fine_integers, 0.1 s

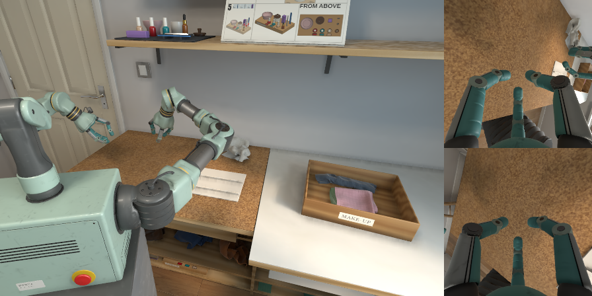R 634 -197 164, 38 32 -87, -45 -76 -47, 40, tips 0 -28 147, 24 14 146, -24 14 147. L 634 33 173, 17 -59 -79, 36 -71 61, 30, tips 0 23 147, 20 -12 147, -20 -11 147. Base. Camera -455 -295 666, 86 -16 -47, -18 -98 1
63443,-19712,16387,-25726,7582,-3942,3956,0,-2779,14693,2398,1379,14641,-2414,1396,14689,63411,3288,17279,24240,5243,560,3032,0,2310,14674,2003,-1157,14687,-2022,-1150,14677,0,0,0

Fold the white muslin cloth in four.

64073,-24223,15764,-26513,7530,-4982,3976,0,-2783,14688,2434,1359,14637,-2431,1394,14684,63394,3281,17284,24246,5239,567,3060,0,2307,14678,2048,-1240,14676,-2039,-1151,14675,2,7,2
